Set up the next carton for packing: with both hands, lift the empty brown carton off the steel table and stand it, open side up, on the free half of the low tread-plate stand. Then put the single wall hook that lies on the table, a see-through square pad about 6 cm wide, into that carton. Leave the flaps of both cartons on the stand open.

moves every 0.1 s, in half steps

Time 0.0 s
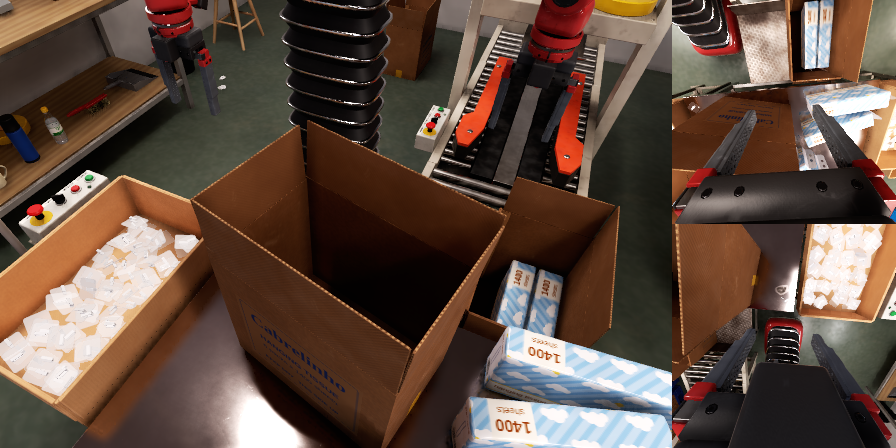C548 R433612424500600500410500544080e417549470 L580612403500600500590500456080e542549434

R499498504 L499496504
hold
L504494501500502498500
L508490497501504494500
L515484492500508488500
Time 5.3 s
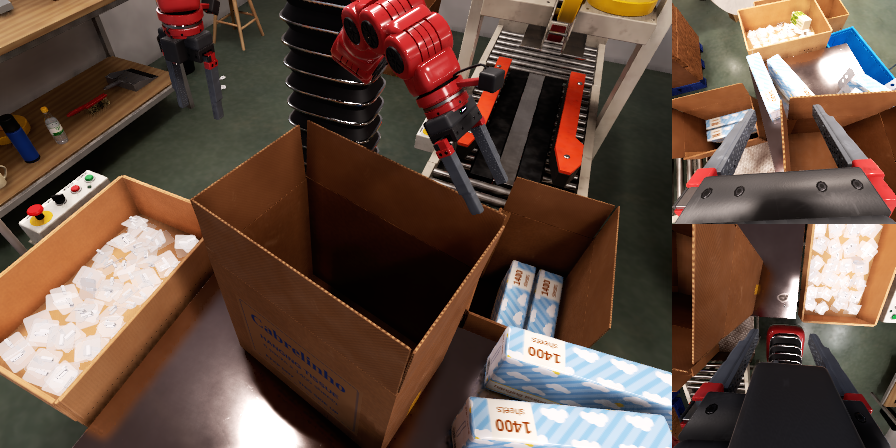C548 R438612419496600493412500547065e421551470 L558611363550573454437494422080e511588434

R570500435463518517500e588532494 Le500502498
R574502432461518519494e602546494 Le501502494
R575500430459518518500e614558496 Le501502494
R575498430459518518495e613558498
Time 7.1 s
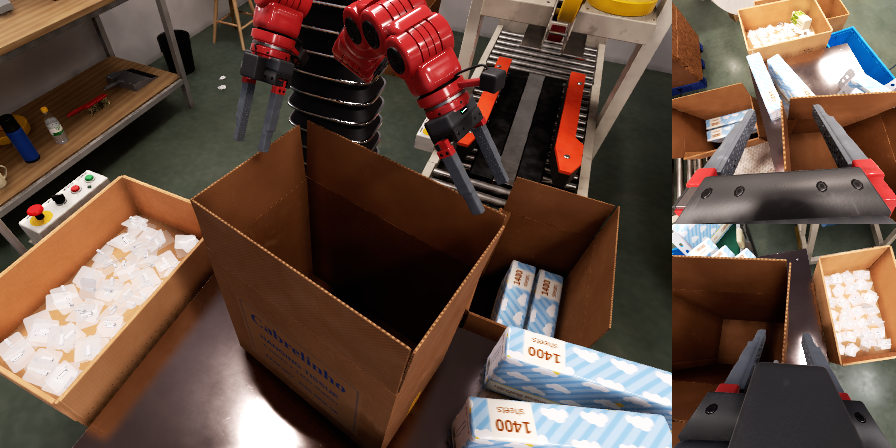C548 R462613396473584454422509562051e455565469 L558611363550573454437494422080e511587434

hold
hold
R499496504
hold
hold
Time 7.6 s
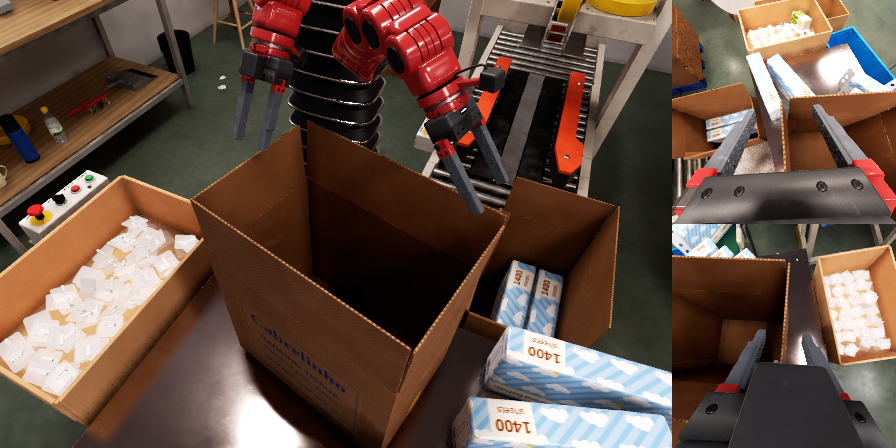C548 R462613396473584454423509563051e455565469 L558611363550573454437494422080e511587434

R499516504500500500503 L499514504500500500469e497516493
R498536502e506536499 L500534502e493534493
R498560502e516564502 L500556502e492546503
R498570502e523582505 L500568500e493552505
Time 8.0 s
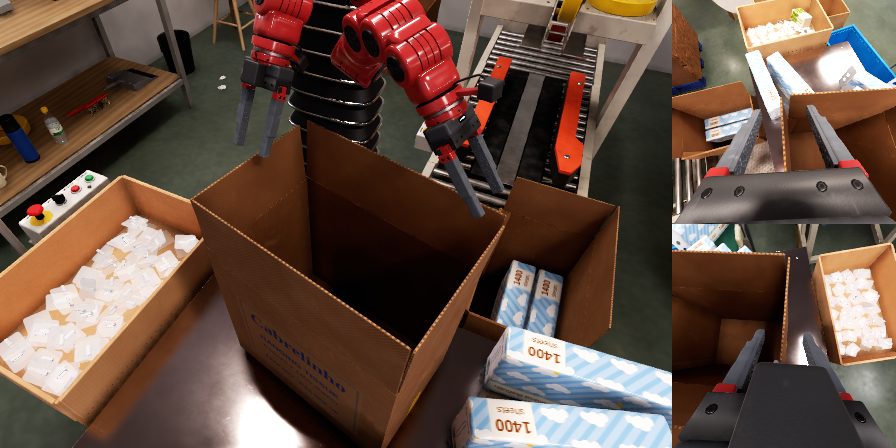C548 R462617396473584454422509563054e456569470 L558616362550574454437494422056e510591434

R499576504e523582509 L500570502
R499570506e519572509 L499566504
R499556506e515556508 L499556506
R497544506e509542505 L497542506
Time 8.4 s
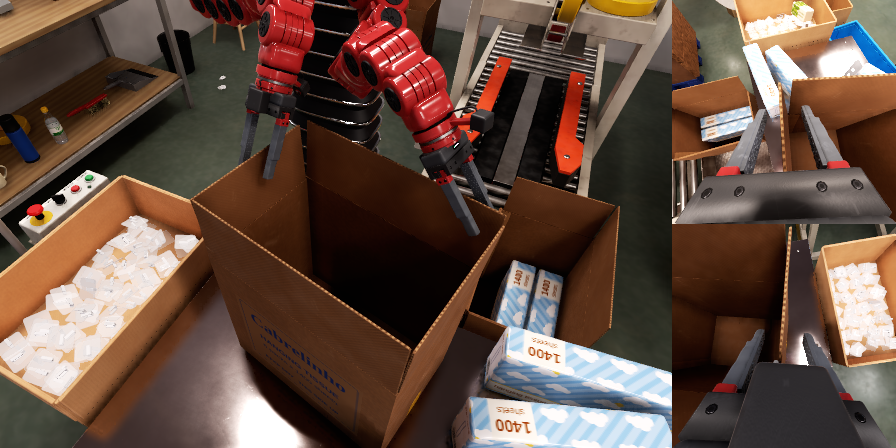C548 R462629396473585454422509563054e459581472 L558627362550574454437494422049e509599436

R497526504e508528501 L497524504
R497514504
hold
R499498504500500500460 L499498504500500500460
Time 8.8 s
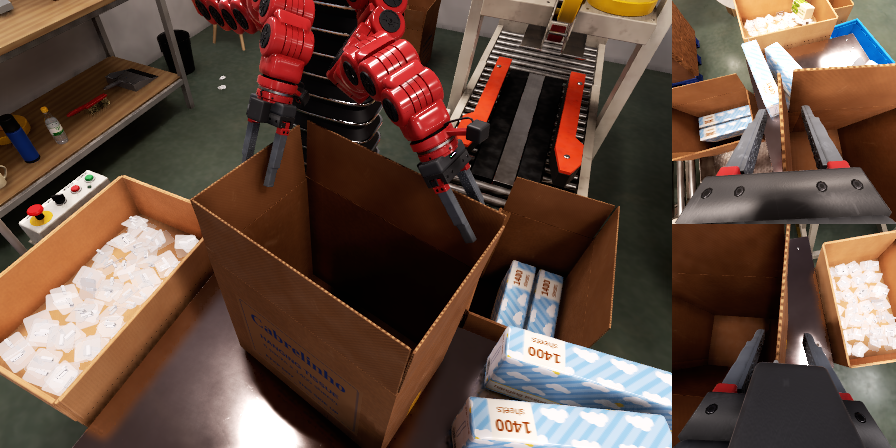C548 R462633396473584454422509563054e460584472 L558631362550574454437494422049e508601436

R499498504500500500460 L499498504500500500460
R499498504500500500460 L499498504500500500460
R497498504500500500460 L500498502498500500460
R497496504500500500467 L500498502498500500471
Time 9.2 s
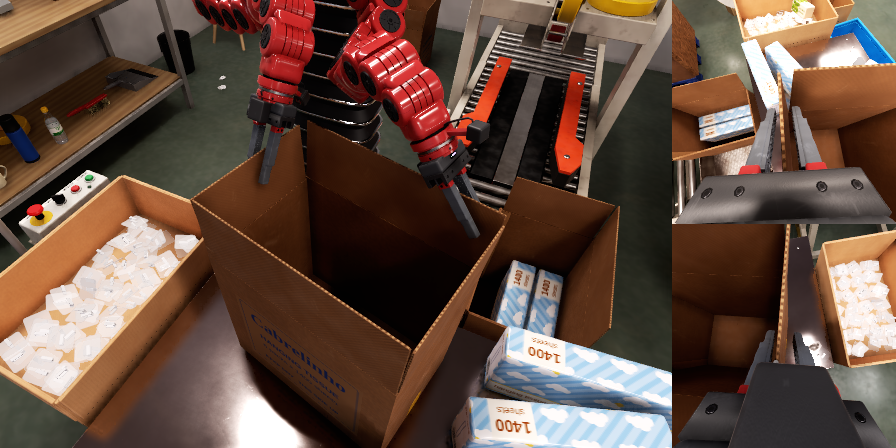C548 R462633396473585454422509563018e460584472 L558631362550574454437494422015e508601436

hold
L499498504
hold
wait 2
R498486502500500502500 L501486504
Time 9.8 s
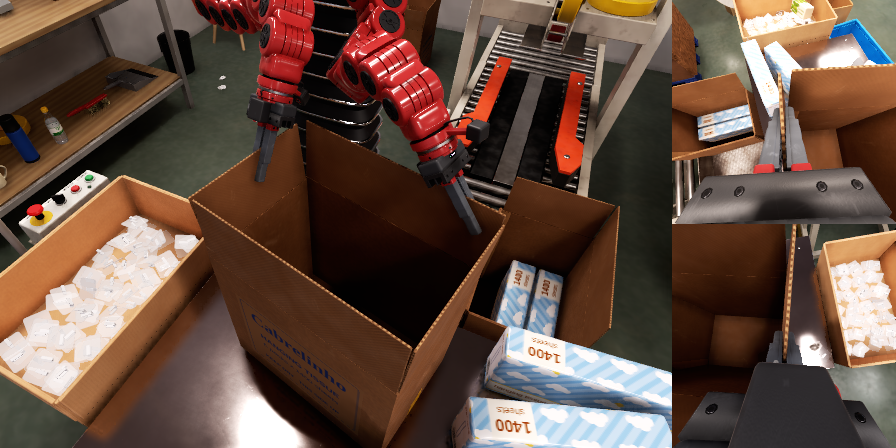C548 R462633396473585454422509562003e460584472 L558631362549574454437493422003e508601436

R496474499498498502500e505494497 L505474511498496500500
R495462495498490502500e504496499 L510462532498488498500
R494458489493480503500e504504503 L516458557498480498500
R492460483491470505500e495508505 L518460587501468496500
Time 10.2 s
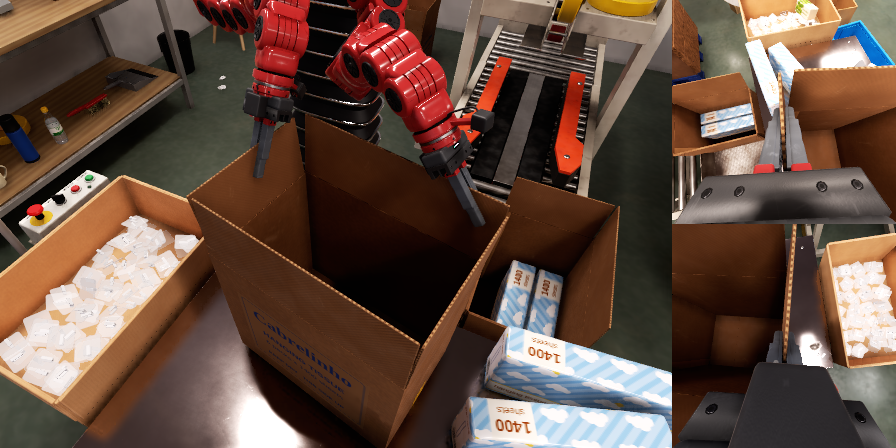C548 R462629395476585453420510559003e460583472 L559627366551574456441493419003e507599437

R493466481493462503500e488510502 L521464608501462494500
R497474481496460501500e484510496 L519468622503458494500
R503474482495458503500e488510496 L518474630505456495500e446496525
R514478486493456505500e494512499 L518478638505456495500e448496525
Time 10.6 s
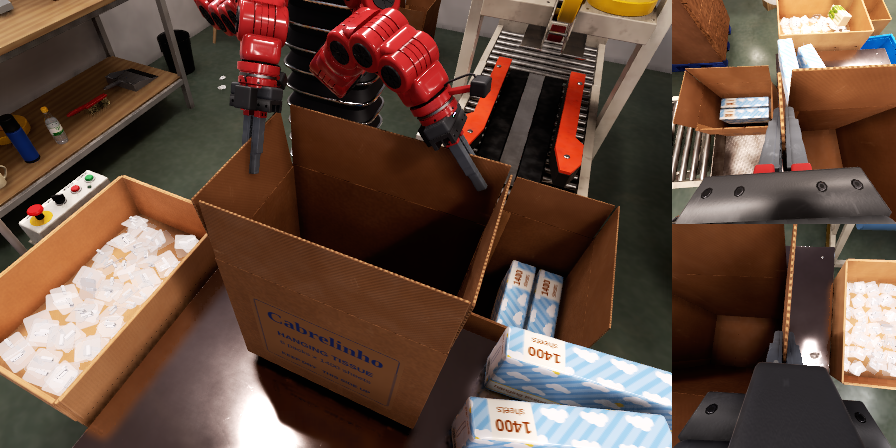C548 R461624391488585448409511540003e458584472 L562622383560574469459494409003e499598440

R520480491495456503500e495510495 L516480644507454495500e454496524
R525480494496458501500e493508493 L513478645507454497500e456492528
R529482496496458501500e495510493 L507480647507456495500e456494524
R535482499493458503500e497508493 L503482646505456497500e458498522
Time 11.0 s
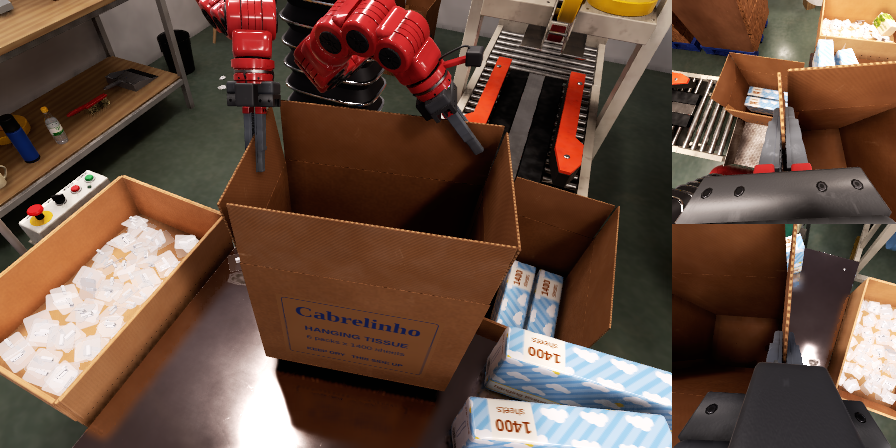C548 R465622390500585447402510517003e456585470 L565620405566574486482497402004e491597444

R540482502496458501500e491502493 L501484648507454497500e465496521
R548482503496456501500e493500493 L501482648507454497500e471494520
R556484504496456499500e481490489 L501482648506454499500e479494521
R564482505496456499500e479484489 L499484645504454499500e482494516
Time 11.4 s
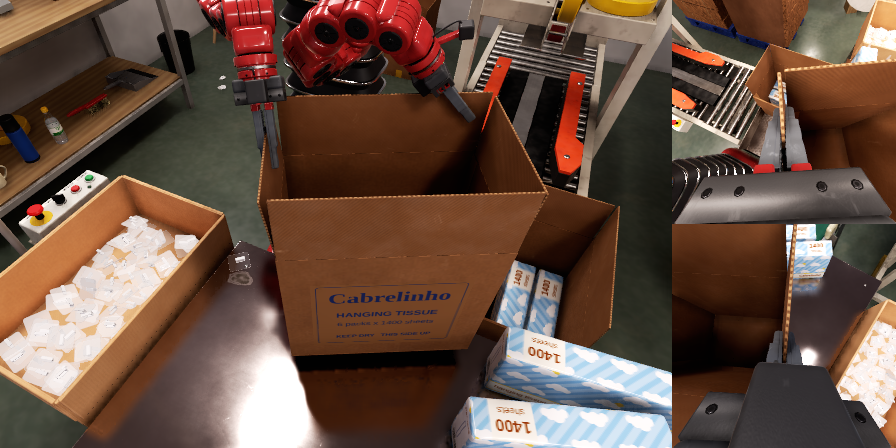C548 R473620390512585448401509493003e455584469 L565618428567574504506500400004e486595448

R570484506494456499500e485488494 L498486643504454499500e486496514
R577486509496456499500e484478484 L496488639504454499500e493500509
R583490512498458498500 L497488635504456499500
R589490511498458498500 L495490631504454499500
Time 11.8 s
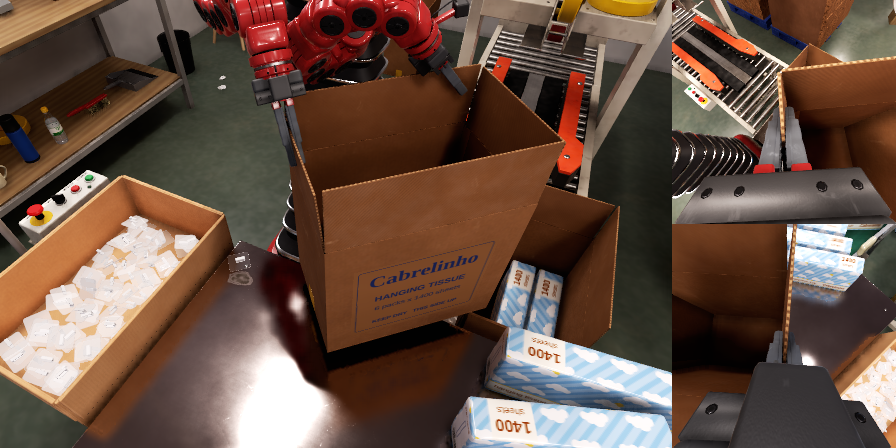C548 R485619390523584452405508469003e453581466 L565617450564574521530501405004e485594450

R595488514498456498500 L494492628504454501500
R599492516498456498500 L491492622506454499500
R602492519498456500500 L487494619504454499500
R606494521496456499500 L483496615504454499500e502484514
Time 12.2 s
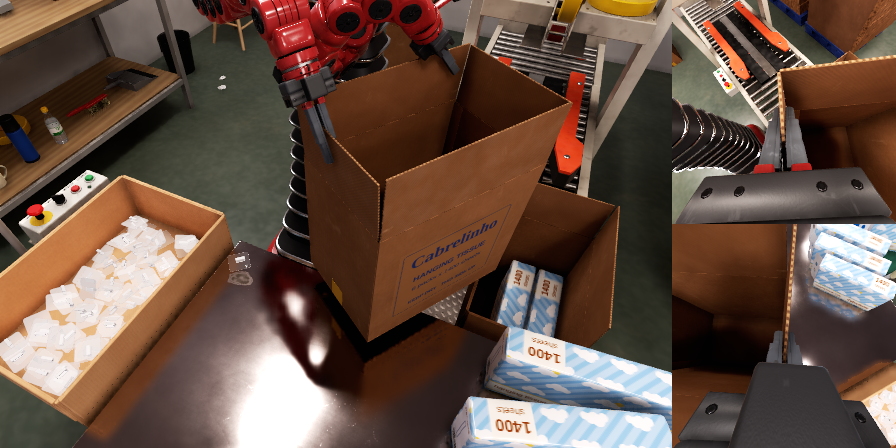C548 R501618392534584459416508447003e454575462 L564616469556574538553503415004e489595449

R609496526496456499500 L482498611504456499500
R611500530496458501500 L479500604506456499500
R612500534496458501500 L476504600506456501500
R612508536495458503500 L474512593504456501500
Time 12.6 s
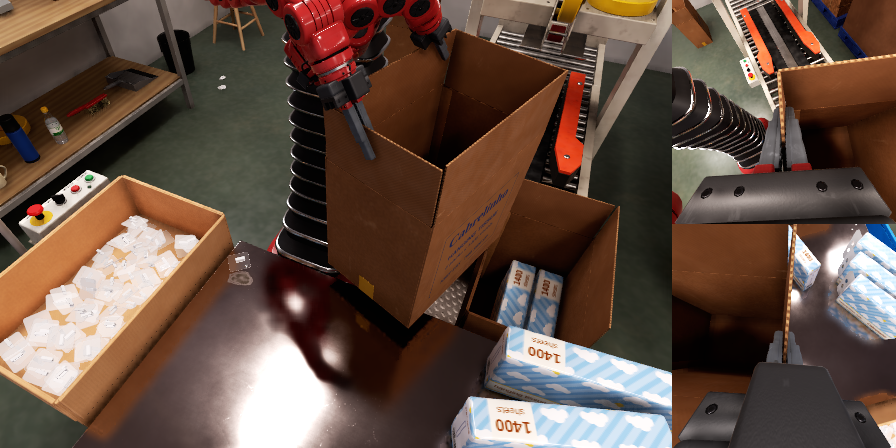C548 R518619396542584467431506428003e462568460 L561617486544574551572505430004e491592450

R612512538496458501500 L473516587504456501500e533526497
R601516539494462501500 L473520577504460501500e520520505
R587518539494466501500 L474518565504466499500e517518509
R566514534494474501500e540506500 L477516549504474499500e513524508
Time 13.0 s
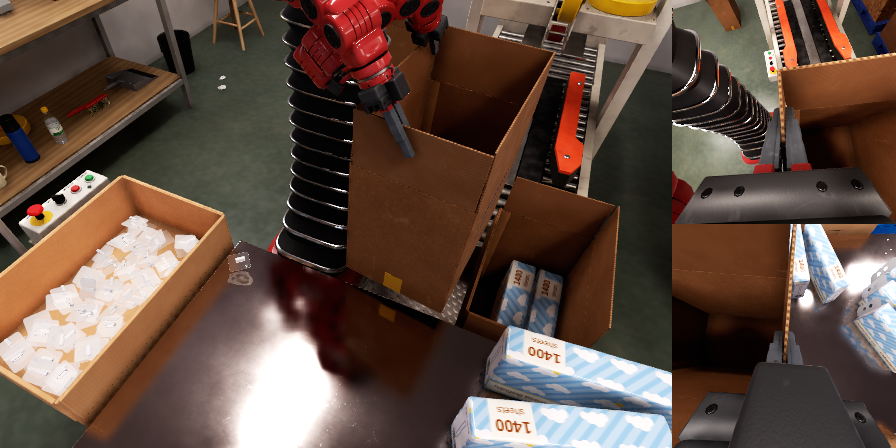C548 R536622401547584475449504414003e473565459 L558620498531575559585506448003e496594450

R547510527496482501500e538504503 L483512536504480499500e514524502
R528506518496490499500e526504504 L489506521
L492502511
R505500507
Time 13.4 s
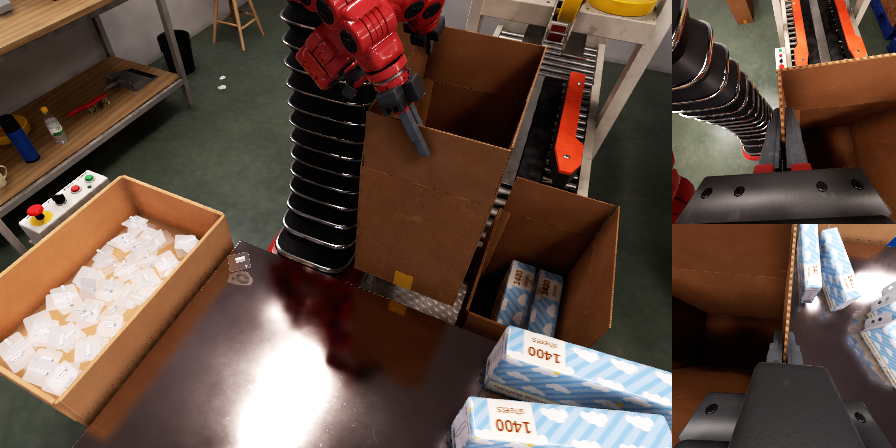C548 R542624404549584478456503410003e479565460 L556622502525575562589506455003e498596451

hold
hold
hold
R499514504e500532500 L500516502
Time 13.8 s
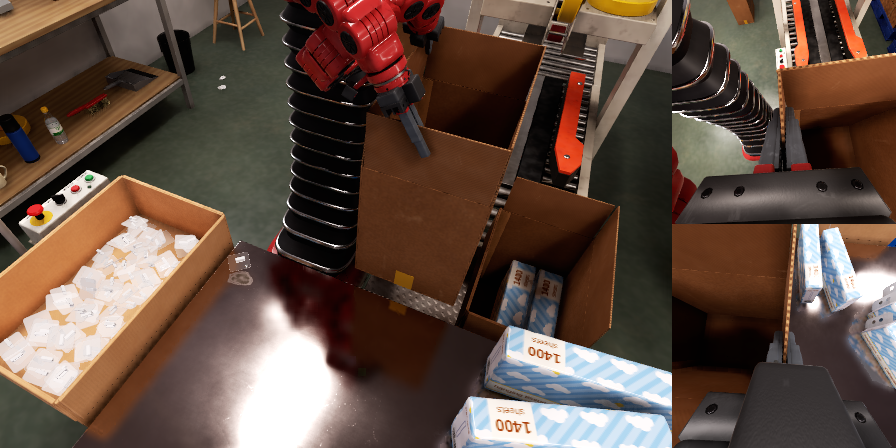C548 R542624404549584479456503410003e479565460 L556622502525574562589506456003e498596451

R500536502 L498538500506500501500
R498568500 L498568498
R494590499 L497588495e484580540
R496602499 L494602497e481582548
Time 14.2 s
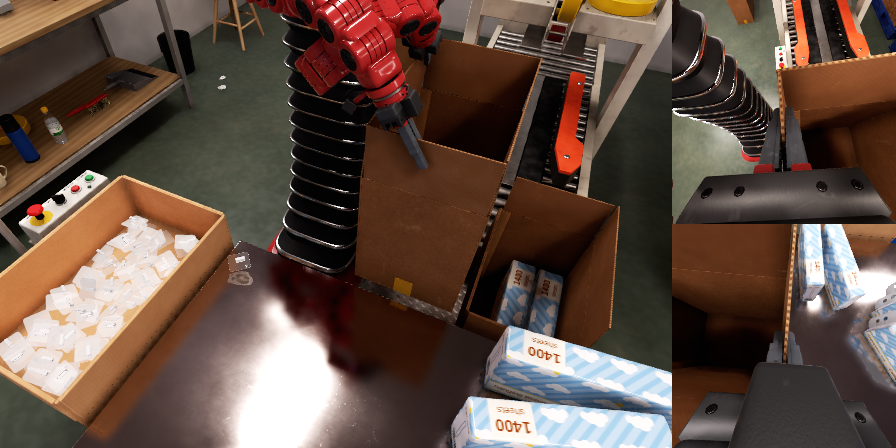C548 R542633404549584479456503410003e479573460 L556631502526574562589507456004e496604455

R498606502496500499500 L494606499e472572555
R499604504 L492604503500498498500e474568557
R497600506 L491598505499500496500e473564559
R499584504 L491584505497500493500e476556555
